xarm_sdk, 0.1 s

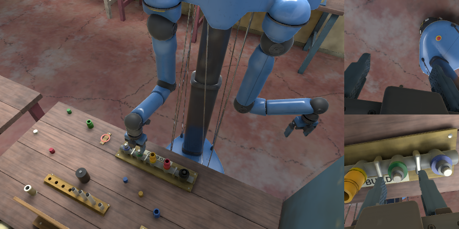R 336 -287 107, 0 0 -100, -23 -97 0, 51. L 105 500 142, 0 0 -100, 26 -97 0, 94. Base. Camera 884 -41 1135, -61 -9 -79, -18 98 3
right.set_servo_cartesian([336.2, -286.5, 107.0, -179.9, -0.3, -13.5])
right.set_gripper_position(464)
left.set_servo_cartesian([105.3, 500.2, 142.0, -179.9, -0.2, 15.1])
left.set_gripper_position(850)
base.move(0.0, 0.0, 0.0)

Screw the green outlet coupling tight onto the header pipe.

right.set_servo_cartesian([321.8, -322.7, 117.7, -179.9, -0.3, -7.0])
left.set_servo_cartesian([105.4, 499.9, 142.0, -179.9, -0.2, 15.1])
